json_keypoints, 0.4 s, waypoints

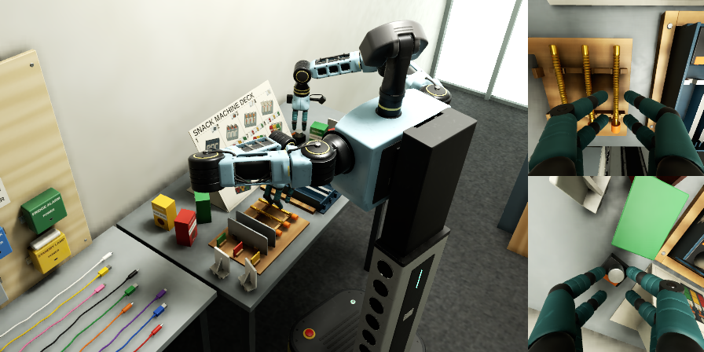R 556 -157 884, 0 0 -100, -70 71 0, 26, tips 19 -21 131, 19 21 131, -19 21 131, -19 -21 131. L 283 172 864, 0 0 -100, 26 -97 0, 20, tips 19 18 131, 19 -18 131, -19 -18 131, -19 18 131. Base. Camera -635 978 1948, 61 -49 -63, -62 -78 1
{"right": {"points": [555.8, -157.3, 1003.8, 572.0, -173.7, 883.8, 539.7, -141.0, 883.8], "thumb": [18.6, -21.1, 131.0], "index": [18.6, 21.0, 131.3], "middle": [-18.6, 21.1, 130.8], "ring": [-18.6, -21.0, 130.9]}, "left": {"points": [283.1, 172.1, 984.0, 288.2, 153.2, 863.9, 277.9, 191.8, 864.0], "thumb": [18.8, 18.0, 131.2], "index": [18.6, -18.1, 130.9], "middle": [-18.6, -18.0, 130.8], "ring": [-18.6, 18.1, 131.1]}, "base": [0.0, 0.0, 0.000]}

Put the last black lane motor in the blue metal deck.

{"right": {"points": [556.9, -156.8, 975.0, 573.3, -173.1, 855.1, 540.6, -140.6, 855.0], "index": [18.6, 21.1, 131.2], "middle": [-18.6, 21.2, 130.8], "ring": [-18.6, -21.1, 130.9]}, "left": {"points": [283.3, 172.1, 984.1, 288.3, 153.4, 864.1, 278.2, 191.6, 864.2], "thumb": [18.8, 18.1, 131.1], "index": [18.6, -18.2, 130.9], "middle": [-18.6, -18.1, 130.8], "ring": [-18.6, 18.4, 131.1]}}
